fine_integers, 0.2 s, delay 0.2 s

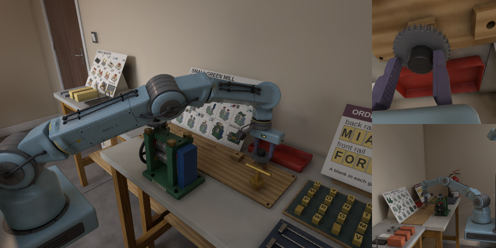R 684 -337 932, 2 0 -100, -1 100 0, 43. Base. Camera 0 -670 1369, 64 64 -42, 71 -71 -1
68360,-33651,93246,-134,31263,-38,4314,0,0,0

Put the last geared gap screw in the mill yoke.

68376,-33702,93267,-133,31264,-44,0,6,3,0
